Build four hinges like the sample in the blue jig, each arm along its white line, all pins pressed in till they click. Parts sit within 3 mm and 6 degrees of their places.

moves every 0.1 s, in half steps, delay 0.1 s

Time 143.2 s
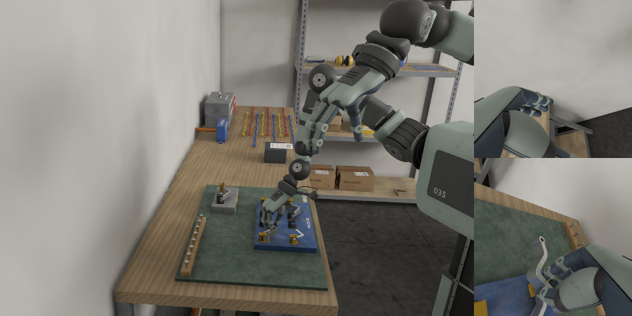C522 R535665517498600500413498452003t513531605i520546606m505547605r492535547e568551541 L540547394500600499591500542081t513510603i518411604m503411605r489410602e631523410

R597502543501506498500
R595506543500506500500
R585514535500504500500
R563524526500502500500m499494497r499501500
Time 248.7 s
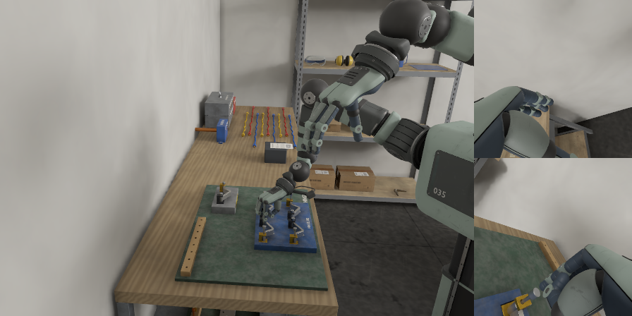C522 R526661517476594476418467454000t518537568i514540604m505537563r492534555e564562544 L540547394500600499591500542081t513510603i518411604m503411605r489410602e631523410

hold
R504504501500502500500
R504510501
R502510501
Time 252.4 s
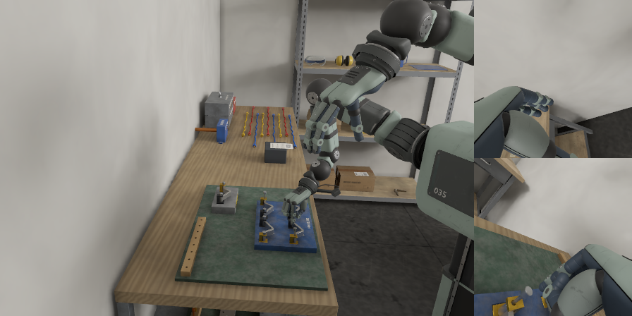C522 R549660515481594472426468441000t518537568i515538604m505537563r492534555e570564554 L540547394500600499591501542081t513510603i518411604m503411605r489410602e631523410

hold
hold
Ri500501500
hold
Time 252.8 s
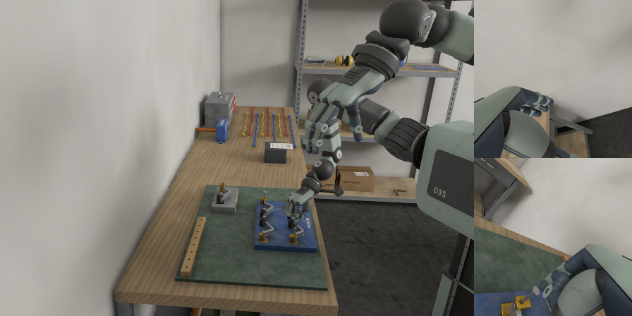C522 R551661515481594472426468440000t518537568i515539604m505537563r492534555e570564554 L540547394500600499591500542081t513510603i518411604m503411605r489410602e631523410

hold
R504500500i500499500
R504500500
Ri500499500
Ri500501500
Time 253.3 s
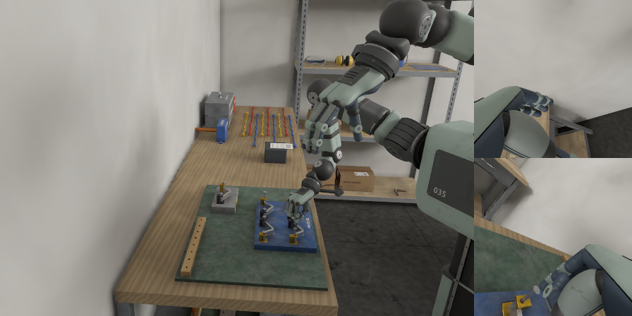C522 R551661515481594472426468440000t518537568i515539604m505537563r492534555e570564554 L540547394500600499591501542081t513510603i518411604m503411605r489410602e631523410

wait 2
R503506499i500501501
R501510498
R501510498
R503510499i499501500
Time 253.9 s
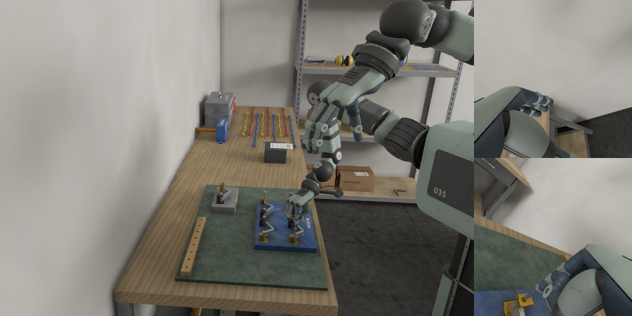C522 R551662515481594472426468441000t518537568i515539604m505537563r492534555e570565555 L540547394500600499591501542081t513510603i518411604m503411605r489410602e631523410

R506510500i500499500
R507512503
R506516502
R504520501i499500500
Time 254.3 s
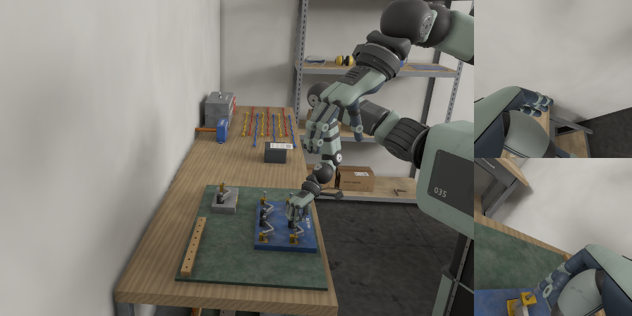C522 R551664515481594472426467441000t518537568i515540605m505537563r492534555e571567556 L540547394500600499591501542081t513510603i518411604m503411605r489410602e631523410

R502518501
R506516502
R506516502i500501500
R504516501
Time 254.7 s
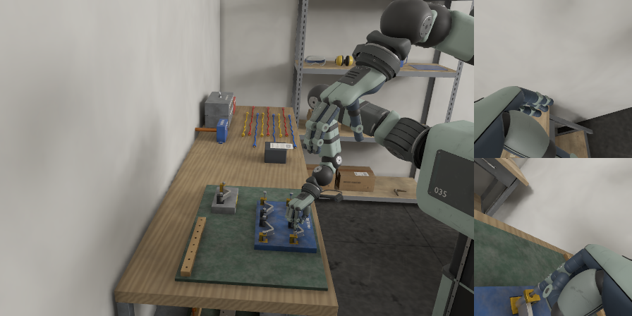C522 R551665515480594471427466441000t518537568i514540605m505537563r492534555e572569558 L541547394500600499591501542081t513510603i518411604m503411605r489410602e631523410

Ri500501500
Ri500501500
Ri500501500
R506518502
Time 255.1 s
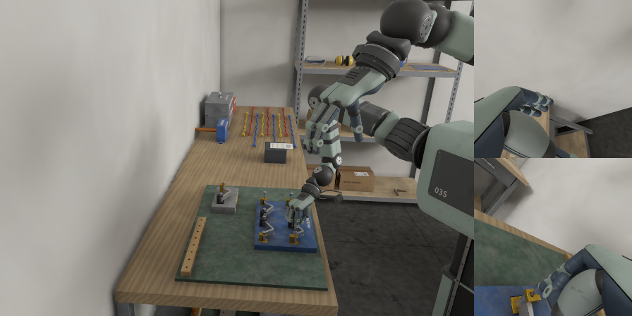C522 R551666515480594471427466441000t518537568i515539604m505537563r492534555e572570558 L540547394500600499591501542081t513510603i518411604m503411605r489410602e631523410

R506522502
R505528504
R502528501
R504524501
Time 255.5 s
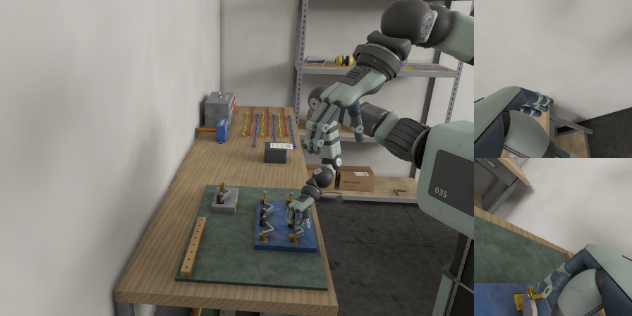C522 R551668515480594471427467441000t518537568i515539604m505537563r492534555e572571559 L540547394500600499591501542081t513510603i518411604m503411605r489410602e631523410

R507524503i499504501
hold
Ri499504501
Ri499502501
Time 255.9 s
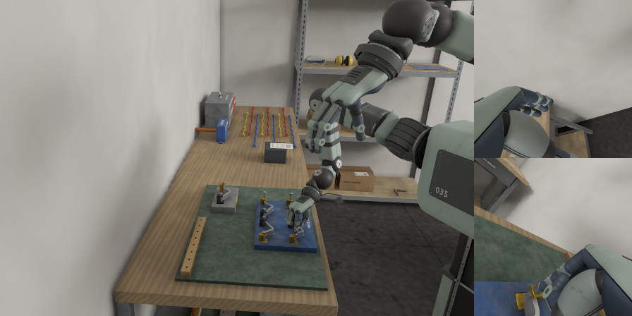C522 R551668515479593471427466441000t518536568i515539604m505537563r492534555e573573560 L541547394500600499591501542081t513510603i518411604m503411605r489410602e630523410

hold
Ri499503501
Ri499504501
hold
R503512503
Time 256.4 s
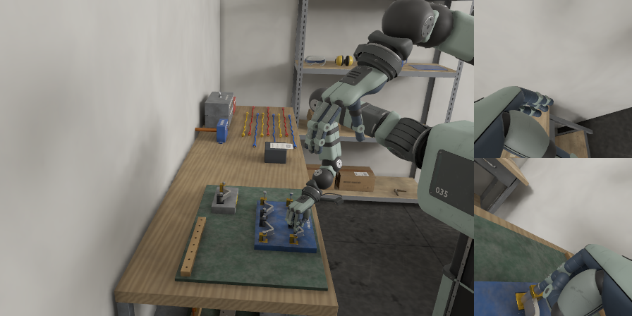C522 R551668515479593471427465441000t518537568i514540605m505537563r492534555e573572560 L541547394500600499591501542081t513510603i518411604m503411605r489410602e630523410

R504498506i499502500
R502480518501506496500
R505464536501512498500e507464494
R513468561502520501500i500499500e525470514
